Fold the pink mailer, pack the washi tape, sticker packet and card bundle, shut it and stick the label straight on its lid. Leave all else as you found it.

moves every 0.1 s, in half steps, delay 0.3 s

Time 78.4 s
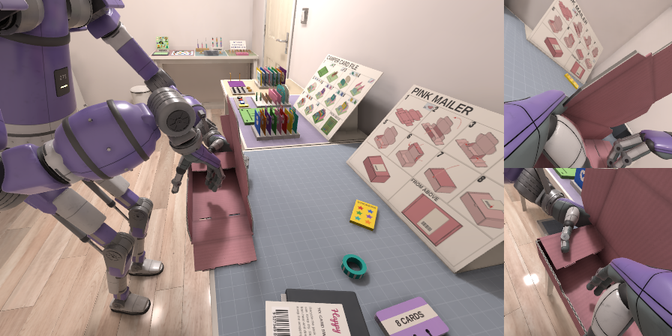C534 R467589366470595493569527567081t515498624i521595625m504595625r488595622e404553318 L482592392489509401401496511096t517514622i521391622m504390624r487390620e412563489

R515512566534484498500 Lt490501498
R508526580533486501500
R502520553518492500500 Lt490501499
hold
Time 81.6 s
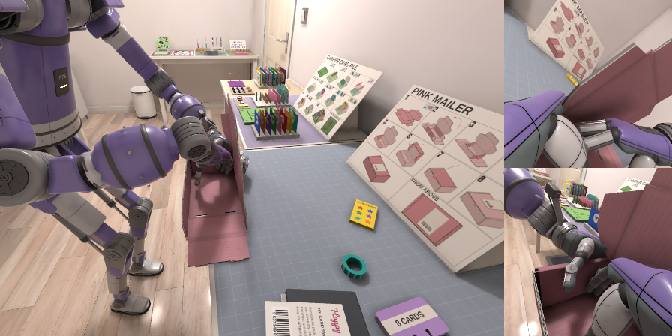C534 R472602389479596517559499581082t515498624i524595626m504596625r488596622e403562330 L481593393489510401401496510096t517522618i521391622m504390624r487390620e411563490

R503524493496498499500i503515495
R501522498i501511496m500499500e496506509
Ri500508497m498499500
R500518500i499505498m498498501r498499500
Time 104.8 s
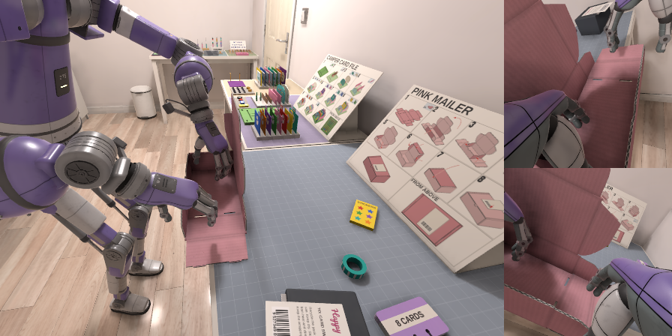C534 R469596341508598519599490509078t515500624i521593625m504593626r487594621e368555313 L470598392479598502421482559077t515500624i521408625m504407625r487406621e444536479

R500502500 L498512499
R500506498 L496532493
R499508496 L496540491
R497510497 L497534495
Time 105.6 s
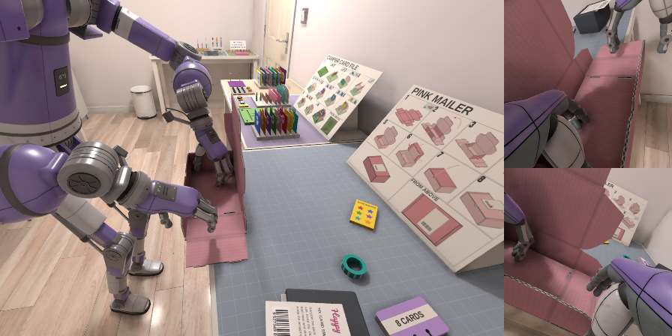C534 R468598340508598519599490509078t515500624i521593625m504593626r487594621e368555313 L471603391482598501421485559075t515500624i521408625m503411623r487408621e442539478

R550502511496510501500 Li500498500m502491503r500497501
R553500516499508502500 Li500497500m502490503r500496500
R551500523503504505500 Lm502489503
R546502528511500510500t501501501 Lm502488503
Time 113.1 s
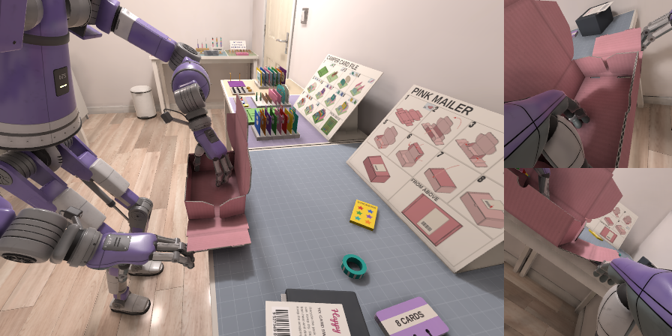C534 R453612323528596506594471519096t515471613i521623613m504622615r487623610e348547311 L471603391484599500420487559077t515499624i521407625m504408624r487406622e442539478

R500450527500496500500
R501456533500494502500i500502498m500499500 Lm502481501
R502460534499492504500t500502501i500499501m500498501r500499501
R504462536499488504500t500505503i500498501m500497501
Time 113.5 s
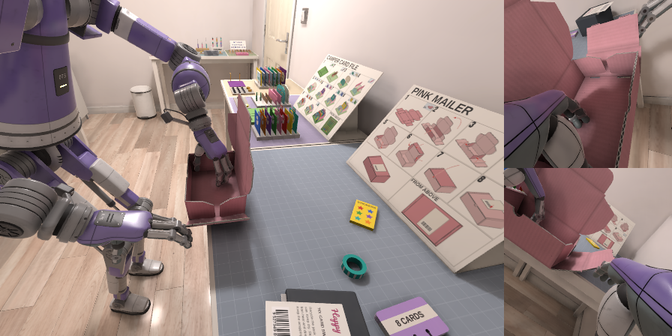C534 R453600327528596506594471520096t515471613i521621615m504624614r487623610e345546312 L471603391484599500420488558077t515499624i521407625m504408624r487406622e442539478

R512468532499486506500t501512506i500494503m500495502r500495504
R516476525498486509500t501522508i500489504m500492502 Lm502482501
R518482516496488511500t501520507m500494502r500494504
R518484514496488511500t501521505i500490503m500493502r500496503 Lm502482502
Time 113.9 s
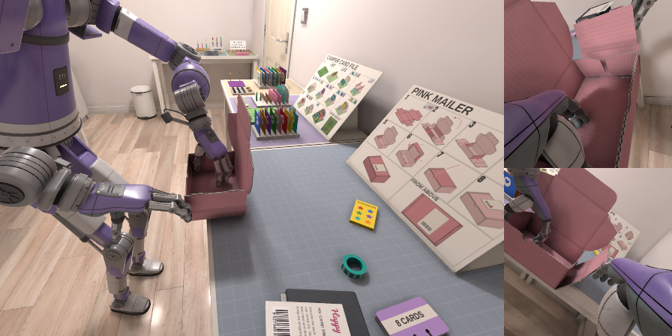C534 R453591335525597507593474527096t515474615i520616617m504622615r487622611e347545310 L471603391484599500420488558077t515499624i521407625m504408624r487406622e442539478

R518484514496486511500t500509502i501496502m500497502r500496503
R518484514496486511500t500512501i501494502m500495502r500497502
R518484514496486511500t500507501i501490505m500490506r500494504 Lm501483501
R520486514496484509500t500515502i500488506m500488507r500493504
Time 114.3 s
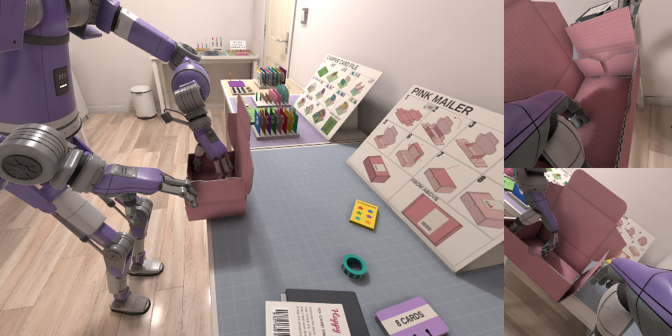C534 R456586339517598506591482537093t516500624i520603621m504613618r487616616e356542304 L471603391484599500420488558077t515499624i521407625m504408624r487406622e442539478

R522490513496482509500t500509502m500491505r500491503
R522494513496480507500t500515501i500489502m500491502r500493501 Lm502483502
R524496513495478505500t499480498i501509497m500498500r500493500
R524498513495478505500i502514496r500495500
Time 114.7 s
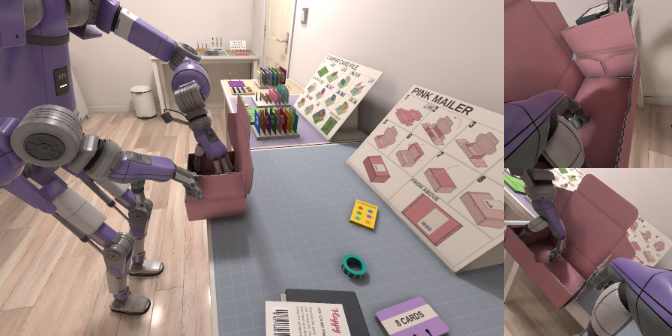C534 R459582342509600504587490548069t516513626i520592627m504602625r487608621e367538299 L471603391484599500420488559077t515499624i521407625m504408624r487406622e442539478

R524498513497478507500t500483498i501510497m500498500r500496500
R524498515497478507500t500497499i501505499m500499500r500495500
R526498516495478505500t500511501i501498501m500496500r500493500
R524498517495478505500t501524500i501491501m500492500r500494500
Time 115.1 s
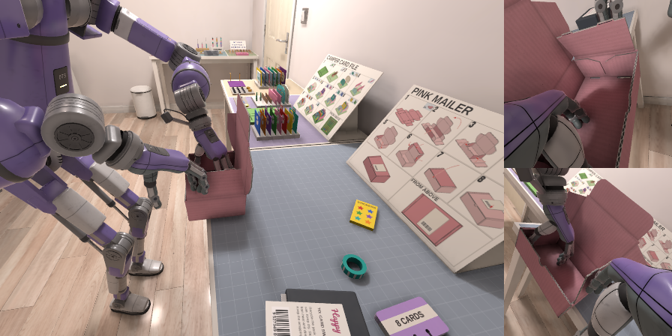C534 R463581345504600501579496561082t515499625i520594626m504598625r488600621e378536298 L471603391484599500420488559077t515499624i521407625m504409624r487406622e442539478

R523500517497476505500t501523500
R521506518500476502500t502527495i501488499m500490499r500496500
R519512518503474497500t501520494i501487497m500486498r500492500
R514518517506472492500t499485500i502506499m500496500
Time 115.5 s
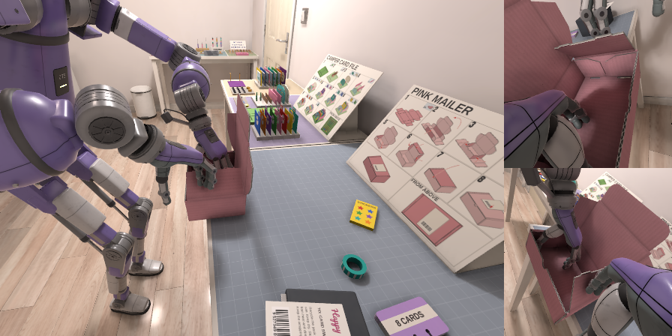C534 R468580348500600498568502574058t515515626i519584627m504591625r488592621e388538300 L471603391484599500420488559077t515499624i521407625m504409624r487406622e442539478

R512524518509472488500t498480503i502508500m500498501r500492500
R512526518511472487500t499483502i502512500m500500501
R512528516511470487500t500498500i501506500m500496500r500494500
R511530512511468485500
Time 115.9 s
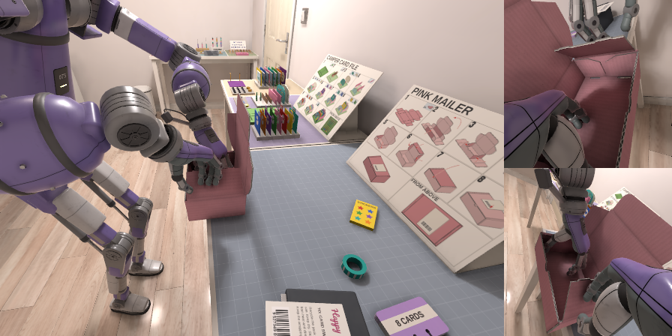C534 R471582351504600501552497585039t516523624i520573625m504581625r488585621e392542303 L471602391484599500420488559077t515499624i521407625m504409624r487406622e442539478

R510532508511468485500t500504500i500498501m500496500r500496500
R510532506509468486500t500507500i499497501m500499500
R510530506503468485500t501517497i499491499m500497499
R509528504491468488500t502524495i500487498m500494499
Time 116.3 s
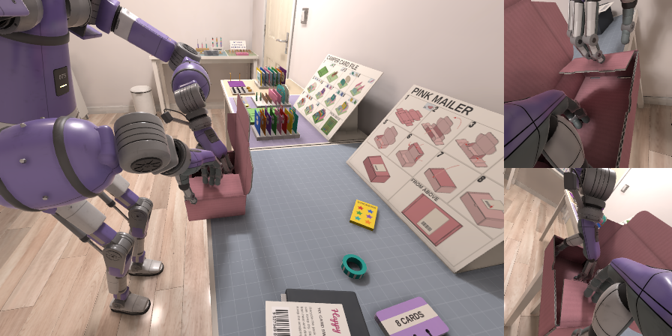C534 R474587355513598512530485594048t515516624i521579625m504578625r488578621e393546307 L471602391484599499420488559077t515499624i521407625m504408624r487406622e442539478

R509524504480472492500t500497500i501500500m500499500
R508524508472478494500
R507524511467486498500t499492501i500506501
R505520505463490498500i500503501
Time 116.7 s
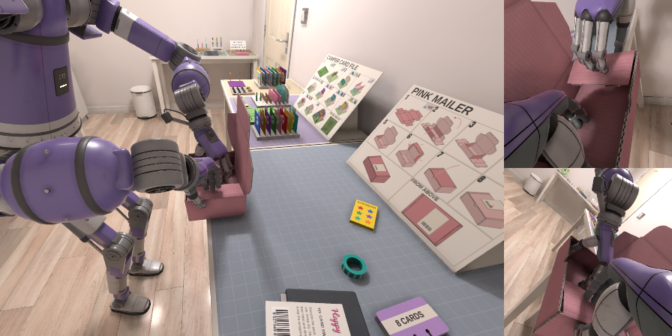C534 R475593356520597514505485599032t516524624i521570624m504573624r488576621e398548310 L471602391485599500420488558077t515499624i521407625m504408624r487406622e442539478

R506514499471494499500t500499501
Rt500501500m500500501 Lm501482501
R503504497
hold
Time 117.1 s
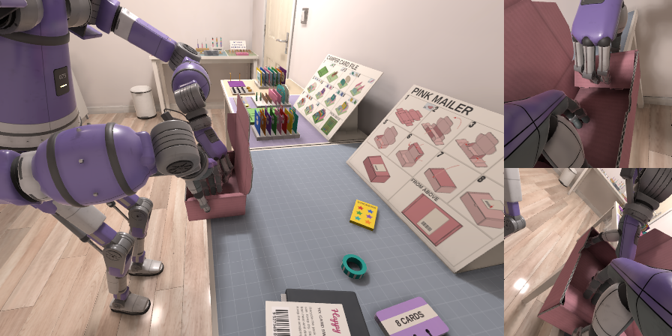C534 R476596357521597492494509599045t515516625i521577626m504575625r488576621e403547312 L471602391484599499420488559077t515499624i521407625m504408624r487406622e442539478

Rt500501500i499499500
R504508499496500499500t500501500i500498500r500495500
R506514499489500498500t501508499i500494499m500498500r500494500
R508516500485500499500i500495499m500498499
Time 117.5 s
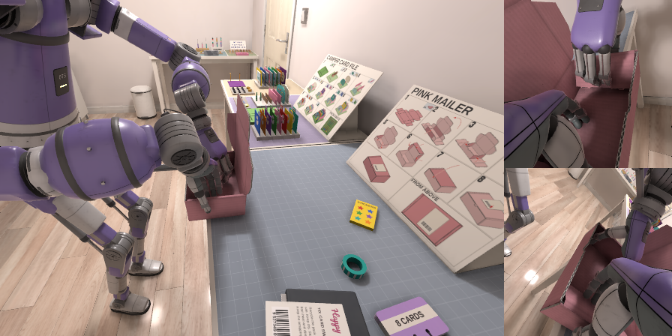C534 R476597357522597490493512599044t515518625i521577626m504575625r488576621e403547312 L471602391484599499420488559077t515499624i521407625m504408624r487406622e442539478

R508516500485500499500t500507499i500496499m500497499r500497500
R508516500485500499500t500506499i500496500m500497500r500498500
R508518500485502499500t500507499r500498500
R508514500487502499500t500508499i500496500m500497500r500498500
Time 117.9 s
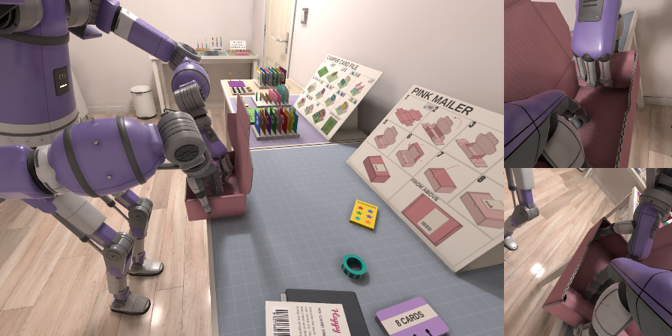C534 R477599356523595480493522597035t515523624i521572625m504573625r488570621e405547313 L471602391484599499420488559077t515499624i521407625m504408624r487406622e442539478

R507508496t500510498i500496499m500497499r500498500
R505504495t500511498i499495499m500496499r500498500 Lm502483502
R504502493t500511498i499495499r500498500
R504502491t500511497i499494499m500496499
